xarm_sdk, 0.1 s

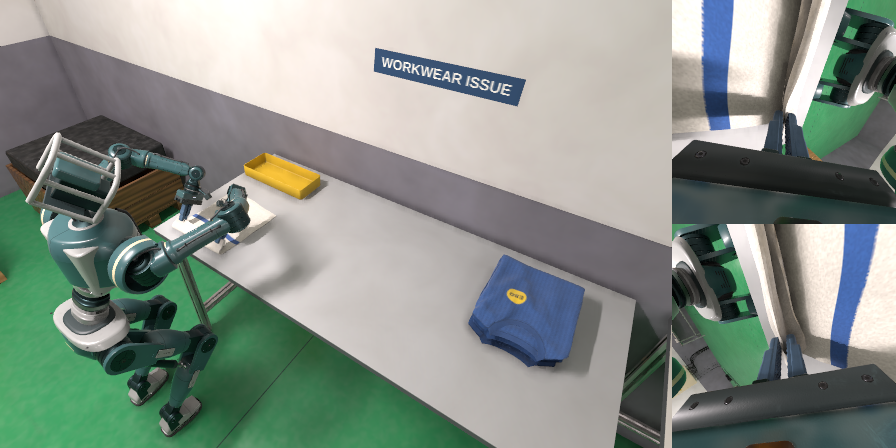R 384 -138 841, -63 0 -77, 77 0 -63, 10. L 391 101 838, -61 0 -79, -79 0 61, 6. Base. Camera -273 -1182 1923, 62 43 -66, 58 -82 0
right.set_servo_cartesian([384.5, -137.7, 841.4, -140.7, 0.0, 89.7])
right.set_gripper_position(74)
left.set_servo_cartesian([390.8, 101.4, 838.2, 142.6, -0.1, -89.7])
left.set_gripper_position(46)
base.move(0.0, 0.0, 0.0)

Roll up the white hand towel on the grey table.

right.set_servo_cartesian([389.9, -138.6, 833.6, -137.7, 0.0, 89.7])
right.set_gripper_position(68)
left.set_servo_cartesian([396.6, 100.9, 829.9, 139.3, 0.0, -89.7])
left.set_gripper_position(58)
